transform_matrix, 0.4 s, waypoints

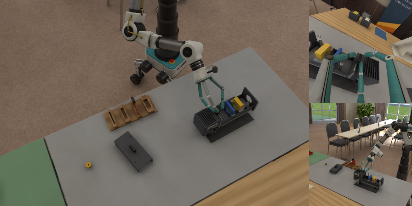R 712 -497 155, 80 -29 -52, -37 -93 -6, 29, tips 0 -24 200, 19 11 200, -14 10 200. Base. Camera 959 -1159 1291, -36 38 -85, 75 66 -3
matrix: 0.466 -0.370 0.804 0.712 -0.240 -0.927 -0.288 -0.497 0.852 -0.059 -0.521 0.155; gripper: 0.029; thumb: 0.000 -0.024 0.200; index: 0.019 0.011 0.200; middle: -0.014 0.010 0.200
base: 0.000 0.000 0.000

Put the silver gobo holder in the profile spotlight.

matrix: 0.456 -0.371 0.809 0.709 -0.247 -0.926 -0.285 -0.500 0.855 -0.069 -0.514 0.149; gripper: 0.061; index: 0.019 0.011 0.199; middle: -0.059 0.024 0.201
